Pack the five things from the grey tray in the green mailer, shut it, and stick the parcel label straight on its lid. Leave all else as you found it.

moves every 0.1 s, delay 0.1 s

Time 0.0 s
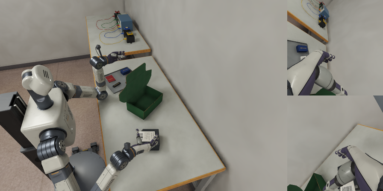C545 R502709380518510598596519480096t515488623i521606624m504606625r487607622l472604602e418749293 L460662522598501519518475405096t515512623i521394624m504394625r487393622l472396602e408737497

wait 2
Li501500500r500511501l500502501
Li502500500m501500500r500542494l502524507
Li502500500m502500500r502563467l506554496
Lr503549448l507560468
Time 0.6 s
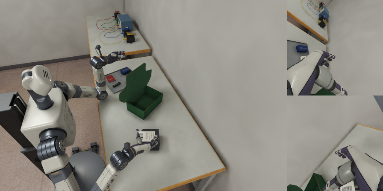C545 R502709380518510598596518480096t515488623i521606624m504606625r487607622l472604602e418749293 L460662522598501519518475405096t515512623i523395624m505394625r487425619l473412608e408737497

Ll505537455
Ll501510466
hold
Lr500500498l500498495
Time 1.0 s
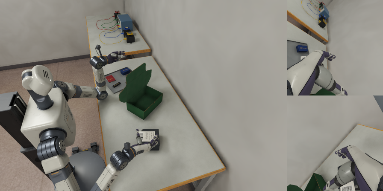C545 R502709380518510598596518480096t515488623i521606624m504606625r487607622l472604602e418749293 L460662522598501519518475405096t515512623i523394624m506394625r490460571l478462564e408737497

R500499500 L500499500r500499496l501499497
R500495500e500495500 L500495500e500495500
R500490500e500490500 L500490500r500500498l500500499e500490500
R500484500e499484500 L500484500r500500499e499484500
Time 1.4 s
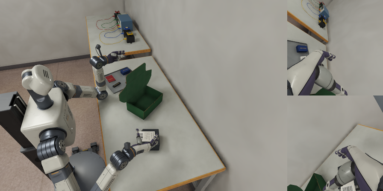C545 R502708380518510598596519480096t515488623i521606624m504606625r487607622l472604602e419749293 L460661522598501519518475405096t515512623i523394624m506394625r490460567l479461560e408737498

R500480500e499479500 L500480500e499480500
R500475500e501475500 L500475500e501475500
R500471500e503474500 L500471500e503471501
R500471500e503474500 L500471500e504471501
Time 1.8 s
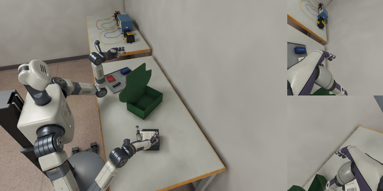C545 R502700380518510598596519480096t515488623i521606624m504606625r487607622l472604602e419741293 L460653522598501519518475405096t515512623i523394624m506394625r490460566l479461560e408729498

R500473500e502475500 L500473500e502474500
R500475500e501476500 L500475500e501475500
R500476500e500476500 L500476500e500476500
R500476500e500476500 L500476500e500476500
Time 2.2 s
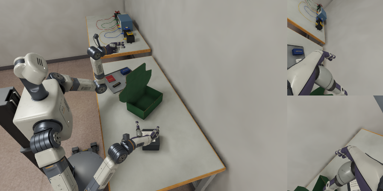C545 R502690380518510598596518480096t515488623i521606624m504606625r487607622l472604602e420732293 L460642522598501519518475405096t515512623i523394624m506394625r490460566l479461560e409719498

R500476500e500476500 L500476500e500476500
R500477500e500477500 L500477500e500477500
R500478500e499478500 L500478500e499478500
R500477500e500477500 L500477500e500477500
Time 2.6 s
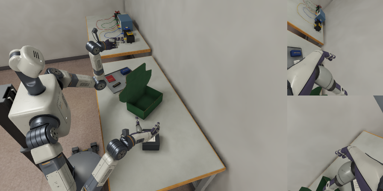C545 R502681380518510598596518480096t515488623i521606624m504606625r487607622l472604602e420723293 L460633522598501519518475405096t515512623i523394624m506394625r490460566l479461560e409710498

R500477500e500477500 L500476500e500476500
R500477500e500477500 L499477500e500477500
R500478500e499477500 L500479500e499478500
R500477500e499477500 L500478500e499478500
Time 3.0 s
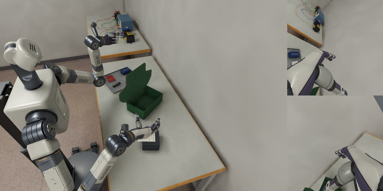C545 R502673380518510598596518480096t515488623i521606624m504606625r487607622l472604602e420714293 L460626522598501519518475405096t515512623i523394624m506394625r490460566l479461560e409701498

R500477500e499477500 L500477500e500477500
R500477500e500477500 L500476500e500476500
R500477500e500477500 L500476500e500477500
R500477500e500477500 L500476500e500476500
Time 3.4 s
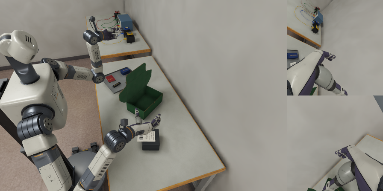C545 R502663380518510598596518480096t515488623i521606624m504606625r487607622l472604602e420705293 L460616522598501519518475405096t515512623i523394624m506394625r490460566l479461560e409693498

R500477500e500477500 L500477500e500477500
R500477500e499477500 L500478500e499478499
R500477500e499476500 L500477500e499477499
R500478500e498476500 L500478500e498478499
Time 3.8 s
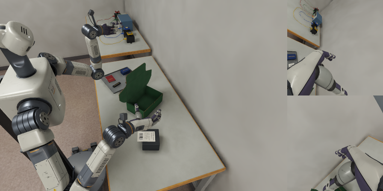C545 R502655380518510598596518480096t515488623i521606624m504606625r487607622l472604602e420697293 L460607522598501519518475405096t515512623i523394624m506394625r490460566l479461560e409684498

R500481500e497477500 L500480500e496480499
R500486500e497482500 L500486500e496486499
R500491500e498489500 L500491500e498491500
L500497500
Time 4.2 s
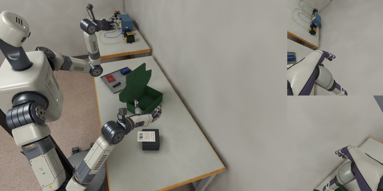C545 R502648380518510598596518480096t515488623i521606624m504606625r487607622l472604602e418688293 L460601522598501519518475405096t515512623i523394624m506394625r490460566l479461560e408676497

hold
hold
hold
R499498500502500501500
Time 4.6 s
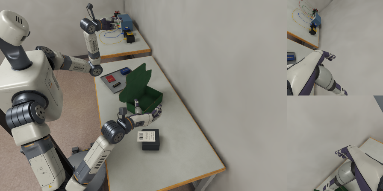C545 R502648380518510598596519480096t515488623i521606624m504606625r487607622l472604602e418687293 L460600522598501519518475405096t515512623i523394624m506394625r490460566l479461560e408676497

R498497501504500502500
R498496502508499504500e498501500
R497494503513498506500e497500498
R496491503518498509500e496500498
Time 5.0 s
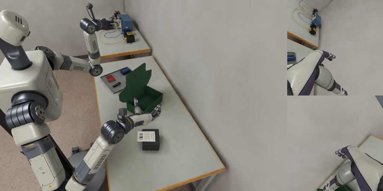C545 R501646381517504598596523482096t515488623i521606624m504606625r487607622l472604602e418688294 L460600522598501519518475405096t515512623i523394624m506394625r490460566l479461560e408675498

R495489502522498512500e495502499
R495487501525497514500e494502500
R496486499529497517500e493503499
R496484497533496519500e492503500
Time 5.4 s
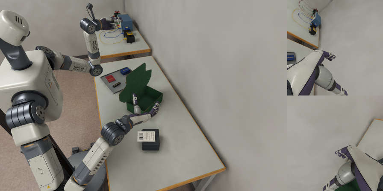C545 R500641381516478596591541495096t515488623i521606624m504606625r487607622l472604602e416688293 L460600522598501519518475405096t515512623i523394624m506394625r490460566l479461560e408675498

R497483494537495522500e491504499
R498482490540494524500e490503499
R501484485543494526500e489504499
R503485480546493529500e488504499
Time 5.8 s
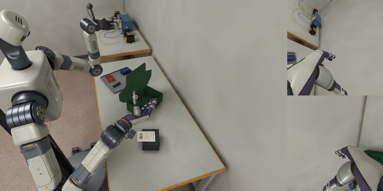C545 R499633378522441577575562526096t515488623i521606624m504606625r487607622l472604602e413689293 L460600522598501519518475405096t515512623i523394624m506394625r490460566l479461560e408675498

R505489476549492531500e487504499
R507492472552490532500e486503499
R509497468554490533500e486503499
R512502464556489533500e486503499
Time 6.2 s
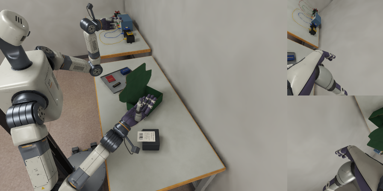C545 R502628367546418533544554572096t515488623i521606624m504606625r487607622l472604602e408691293 L460600522598501519518475405096t515512623i523394624m506394625r490460566l479461560e408675498

R513508462558489533500e486504499
R514515461560489533500e485504500
R513521460562489532500e484504500
R512527460563489530500e483503500
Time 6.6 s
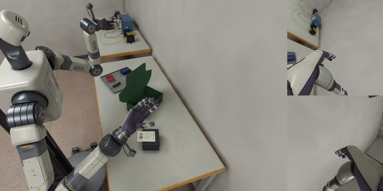C545 R508633351579440485518500598096t515488623i521606624m504606625r487607622l472604602e403692292 L460600522598501519518475405096t515512623i523394624m506394625r490460566l479461560e408675498

R511533460564491528500e483502499
R509538461565493526500e484502499
R506542463564496524500e484502499
R503545465564498521500e484501499
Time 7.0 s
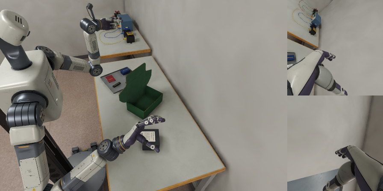C545 R513648335594495467521432570096t515488623i521606624m504606625r487607622l472604602e397693292 L460600522598501519518475405096t515512623i523394624m506394625r490460566l479461560e407675497

R500547467562501519500e484501499
R497549469561504517500e485500499
R494549471558507515500e486500499
R491548473555510513500e486499499
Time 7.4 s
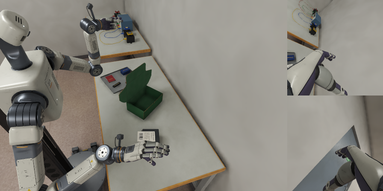C545 R513667323589541481542409502096t515488623i521606624m504606625r487607622l472604602e391693291 L460600522598501519518475405096t515512623i523394624m506394625r490460566l479461560e408675498

R489547476551512511500e487499499
R486546478548514510500e488499499
R484543480544515509500e489499499
R483539482539516508500e490499499
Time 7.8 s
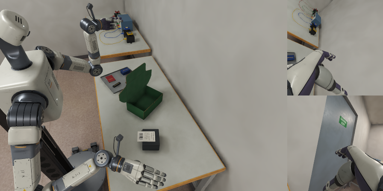C545 R508686315581559502549436441096t515488623i521606624m504606625r487607622l472604602e385693291 L460600522598501519518475405096t515512623i523394624m506394625r490460566l479461560e407675498

R483536484534517507500e491499499
R483533487530516507500e493499499
R483529489525515506500e493498499
R484525491521514505500e494498499
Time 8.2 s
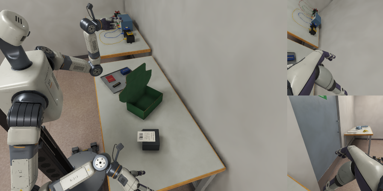C545 R501699309577563513537474411096t515488623i521606624m504606625r487607622l472604602e381693291 L460600522598501519518475405096t515512623i523394624m506394625r490460566l479461560e408675498

R486520492517512504500e495499499
R488517494514510504500e496499500
R491512496510508503500e497500500
R494508498506505502500e499499500
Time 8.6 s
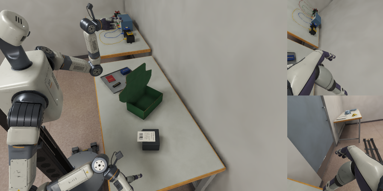C545 R496707307575564516523496403096t515488623i521606624m504606625r487607622l472604602e379692291 L460600522598501519518475405096t515512623i523394624m506394625r490460566l479461560e408675498

hold
hold
R500500499500500500500
hold
hold
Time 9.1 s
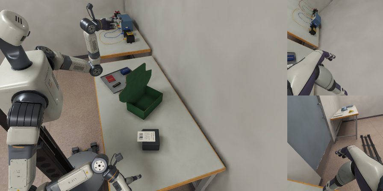C545 R495708306575564516520500402096t515488623i521606624m504606625r487607622l472604602e379692291 L460600522598501519518475405096t515512623i523394624m506394625r490460566l479461560e408675498

B500499502
B500496513
B500490530
B500485547
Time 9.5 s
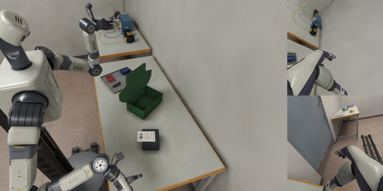C545 R497708308575564517522500403096t515488623i521606624m504606625r487607622l472604602e380692290 L457600524598501521520475405096t515512623i523394624m506394625r490460566l479461560e406675498

B499482555
B499483551
B499488535
B499495516
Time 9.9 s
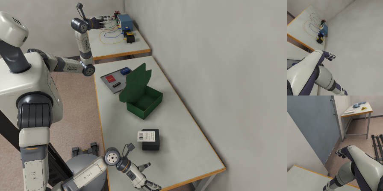C545 R510708323572564528536500407096t515488623i521606624m504606625r487607622l472604602e396692289 L439600530594501534534475409096t515512623i523394624m506394625r490460566l479461560e393675498

hold
hold
hold
hold
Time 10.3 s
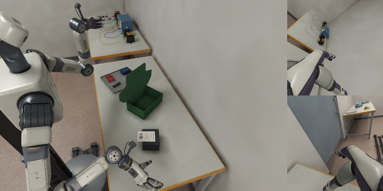C545 R510708324571564529537500407096t515488623i521606624m504606625r487607622l472604602e399692288 L437600531593501536535474410096t515512623i523394624m506394625r490460566l479461560e390675497

hold
R500500500
hold
hold
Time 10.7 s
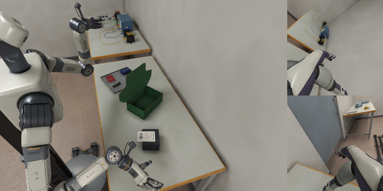C545 R510708324571564529537500407096t515488623i521606624m504606625r487607622l472604602e399692288 L438600531593501536535475410096t515512623i523394624m506394625r490460566l479461560e391675497

hold
hold
L504504498t500499500m500501500
L510510496500501501500t500495501i500508501m500506500
L521522492500504503500t500488501i500515501m500512500
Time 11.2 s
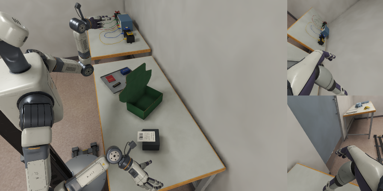C545 R510708324571564529537500407096t515488623i521606624m504606625r487607622l472604602e399692289 L438600531593501536535475410096t515512623i523394624m506394625r490460566l479461560e391676497

L531532488501507505500t500485501i500514500m500512500
L540541485502511509500t500488500i501511500m500512500e487523485
L544543482503515511500t500489500i501512500m500512500e485521488
L545542480504517513500t500487500i500513500m500512500e486516493
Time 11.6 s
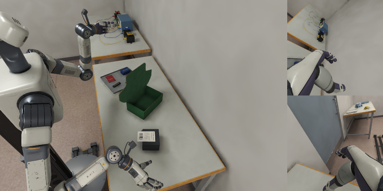C545 R510708324571564529537500407096t515488623i521606624m504606625r487607622l472604602e399692289 L448611526596507528529478407072t515496624i523411625m506408625r490460566l479461560e388683492

L544540478505518514500t500487500i500512500m500512500e489511496
L544537474506519515500t500489500i500512500m500512500e494505499
L544534470506519516500t500491500i500505500m500512500e499501499
L544532464506518516500t500492500i500505500m500505500e506497498
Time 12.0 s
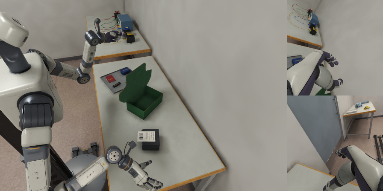C545 R510708324571564529537500407096t515488623i521606624m504606625r487607622l472604602e399692289 L465627518597523507511487401041t515482624i524427625m506424625r490460566l479461560e384687490

L543529460506517515500t500497500m501505500
L541528456506516515500i500501500m501501500
L538528452505515515500t500494499i499504499m500505499r500500499l500500499
L533531451505514516500t500499500i500501500m500501500r499500500l501500500e519494490
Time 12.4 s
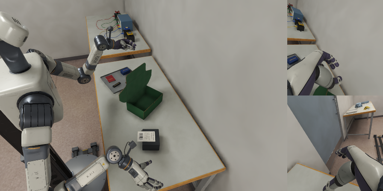C545 R510708324571564529537500407096t515488623i521606624m504606625r487607622l472604602e399692289 L480638505591540490492494400029t515476625i524432625m506431625r490460566l479461560e388686488

L530534450504514516500t500494499i500503500m500503499r500500499l500500499e516493492
L526539452504515517500t500501500i500499500m500499500r500500501l500500501e512489502
L522542454504515518500i500499500e511490501
L517547457505515519500e509489504
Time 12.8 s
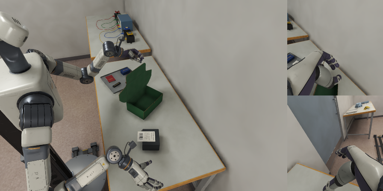C545 R510708324571564529537500407096t515488623i521606624m504606625r487607622l472604602e399692289 L493653483575561476472496404022t515471624i524434625m506434625r490460566l478461559e394683485

L514548459505515519500e510489502
L510551462506514519500r500500499l500500499e509491501
L507553465507513519500e509490502
L503557467508512519500e509493498
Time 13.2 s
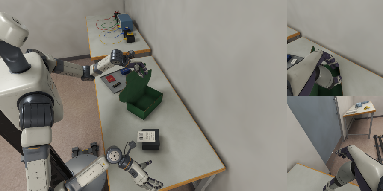C545 R510708324571564529537500407096t515488623i521606624m504606625r487607622l472604602e399692289 L498672467553579469456494410026t515473624i524433625m506433625r490460567l478461560e398679486

L500559470510511518500e509498492
L495562472512510518500e507504485
L492562476513508517500e506507482
L489563480515506516500e505507482
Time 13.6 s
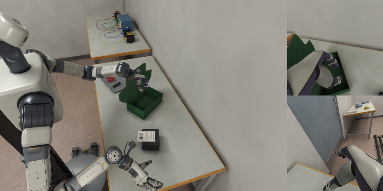C545 R510708324571564529537500407096t515488623i521606624m504606625r487607622l472604602e399692289 L497694456527592473445492417026t515473624i524433625m506433625r490460566l478461559e401678484

L487562484515505515500
L487558488515504513500
L488552492513503510500
L492538496510501506500
